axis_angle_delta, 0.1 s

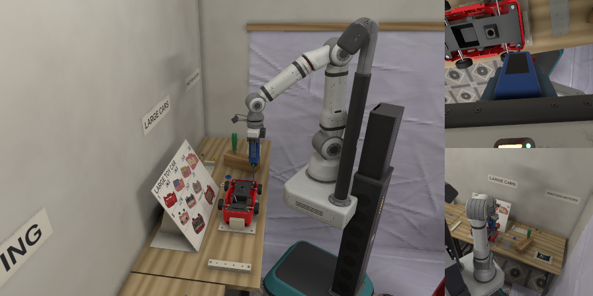R 280 261 244, -1 0 -100, 43 -90 0, 42. Camera -390 1251 867, 58 -68 -45, -76 -64 -2

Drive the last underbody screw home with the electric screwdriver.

position: 0.0 0.0 -0.5; gripper: 3.2
